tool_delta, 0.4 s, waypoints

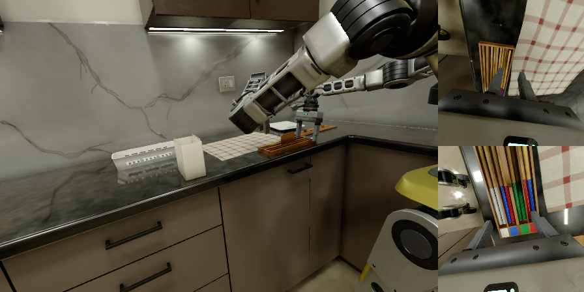R 383 264 922, -17 98 -9, -46 0 89, 82. L 175 191 862, 9 97 23, -41 -17 89, 31. Camera 1139, -3 27 96, 99 11 0

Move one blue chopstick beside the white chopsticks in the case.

R498500501500500500501 L500499510501499499492
